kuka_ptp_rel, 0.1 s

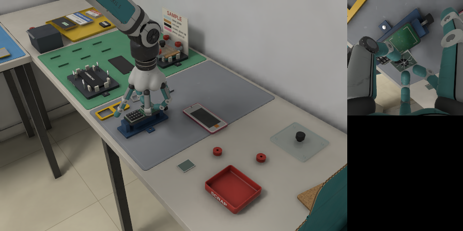R joints -33 49 91 4 40 95, 544 330 79, -2 4 -100, 42 -91 -4, 31, tips 0 -25 134, 90 -29 145, 13 19 132, -13 19 132, -95 -31 143. Torso joints 746. Camera 464 -504 706, 14 77 -62, 98 -21 -3

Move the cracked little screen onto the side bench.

PTP_REL {A1 2.41, A2 -1.20, A3 2.54, A4 2.35, A5 -0.83, A6 -4.36}
GRIP(16.5)
